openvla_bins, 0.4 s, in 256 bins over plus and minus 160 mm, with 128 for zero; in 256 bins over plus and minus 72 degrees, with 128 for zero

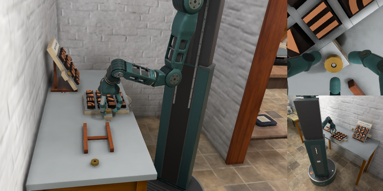R -170 68 1263, -9 91 40, 60 37 -71, 49, tips 0 -33 153, 28 16 153, -28 16 153. Base. Camera 637, 9 -91 -41

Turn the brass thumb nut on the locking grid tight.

128 127 129 128 128 128 83 128 131 128 128 128 128 128 128 128 128 128 128
